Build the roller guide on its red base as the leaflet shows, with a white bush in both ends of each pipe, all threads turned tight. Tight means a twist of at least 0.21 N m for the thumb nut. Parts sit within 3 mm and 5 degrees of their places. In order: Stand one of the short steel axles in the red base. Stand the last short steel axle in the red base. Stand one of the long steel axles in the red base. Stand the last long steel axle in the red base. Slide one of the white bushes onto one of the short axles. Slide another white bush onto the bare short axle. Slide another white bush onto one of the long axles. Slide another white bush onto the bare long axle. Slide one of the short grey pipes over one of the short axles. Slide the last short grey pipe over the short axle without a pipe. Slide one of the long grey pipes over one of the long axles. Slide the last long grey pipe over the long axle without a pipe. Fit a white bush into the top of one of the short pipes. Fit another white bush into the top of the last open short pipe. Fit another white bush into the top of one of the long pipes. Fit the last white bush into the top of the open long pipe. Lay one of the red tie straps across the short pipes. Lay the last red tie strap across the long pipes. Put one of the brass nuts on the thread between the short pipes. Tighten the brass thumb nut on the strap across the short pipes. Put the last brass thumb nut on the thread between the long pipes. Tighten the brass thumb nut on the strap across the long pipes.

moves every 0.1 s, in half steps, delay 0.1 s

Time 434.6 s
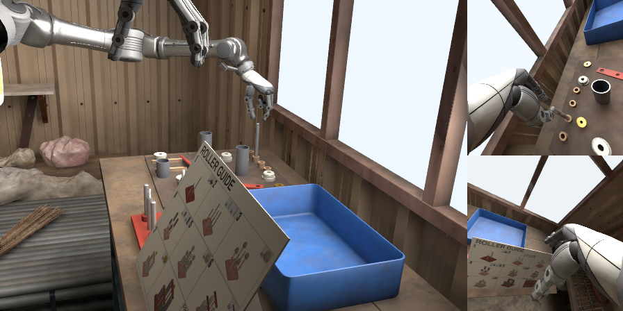C519 R472525430500600500600500492104t509490633i525612635m507613635r489613631e388513381 L524601634500600500409500542012t515469634i516429635m507453580r489456571e414549650

L496498496
hold
hold
L498500500
L498514500
L498528500t500498500i500502500
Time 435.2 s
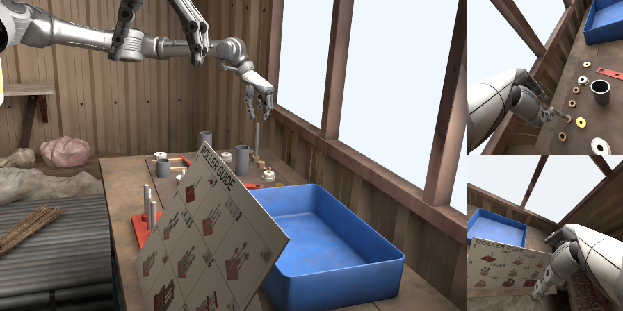C519 R472525430500600500600500492104t509490633i525612635m507613635r489613631e388513381 L524601634500600500409500542012t515469634i516429635m507453580r489456571e414550650

L498536502t501495500i501505500
L498536500t501495500
L498524498t501495500i501505500
L498508500t501496500i500505500
L496500500t501496500i500505500
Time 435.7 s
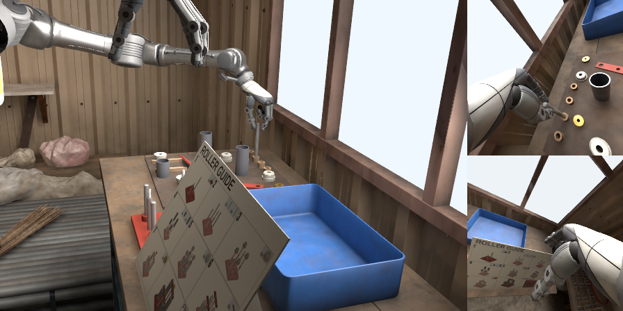C519 R472525431500600500600500492104t509490633i525612635m507613635r489613631e388513381 L524610634500600500409500542004t516464634i517434635m507453580r489456571e414554648

Lt501496500i500505500
Lt500497499i500503499
Lt500492497i501508497m500500498r500500498
L498496500t501486495i502513495m500500496r500500497
L498486500t501486495i502513495r500500497
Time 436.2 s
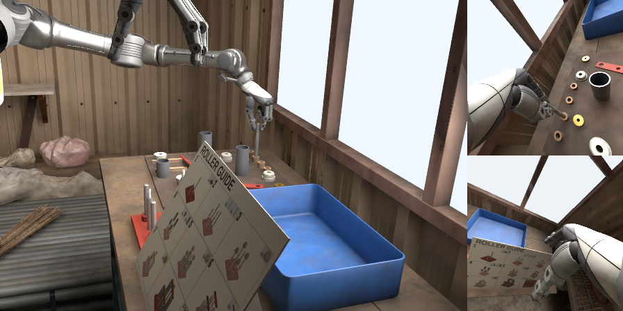C519 R472525430500600500600500492104t509490633i525612635m507613635r489613631e388513381 L524610634500600500409500542000t516462634i517438636m507453580r489456571e414554648

L498470500t501485495i502514495m500500497r500500497
L496452498t501486495m500500497r500500497
L492440497t501486495m500500497r500500497
L481440486t501486496m500500497r500499497
L467448471t501486496m500500497r500499497
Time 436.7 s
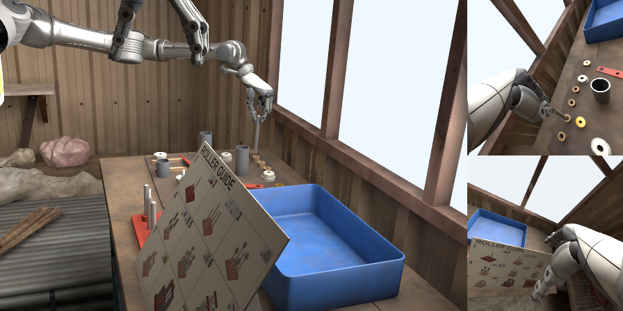C519 R472525431500600500600500492104t509490633i525612635m507613635r489613631e388513381 L524601634500600500409500542000t517461634i517438635m507453574r489456566e414550650

L450462452t501486496m500500497r500499497
L436470437t501486495m500500497r500499497
L430480426t501486495m500500497
L427488420t501486495m500499497r500499499e472498522
L429494414t501486496r500499499
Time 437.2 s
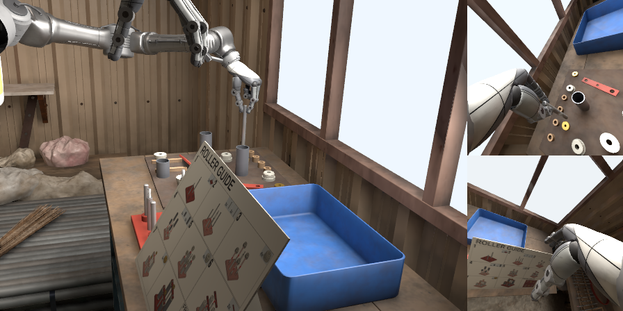C519 R472525431500600500600500492104t509490633i525612635m507613635r489613631e388513381 L511592620501600500409500542000t517461634i517438635m507453570r489455561e404548659

L432496411t501486496
L436498411t501486496
L438498407t501486495
L442498407t501486495
L446498404t501486495
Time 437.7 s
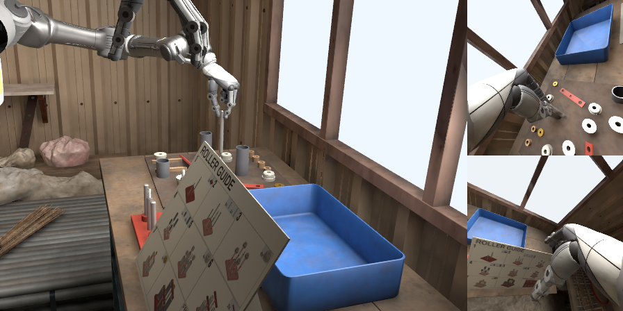C519 R472525430500600500600500492104t509490633i525612635m507613635r489613631e388513381 L493591596501600500409500542000t517461634i517438635m507452568r489454560e400551661

L452498402t500486495
L453498400t500486495
L457498399t500486495
L461498399t500486495
L467496398t500486495
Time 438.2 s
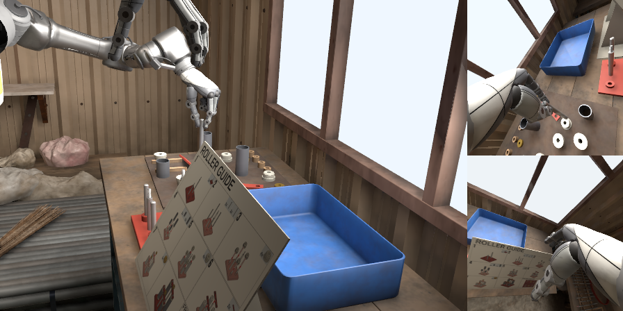C519 R472525430500600500600500492104t509490633i525612635m507613635r489613631e388513381 L480591569500600500409500542000t517461634i517438635m507452568r489454560e408558652

L469498396t500486496
L473500396t500486496
L477504396t500486495e551518417
L481512399t500486495
L484520409t500486495
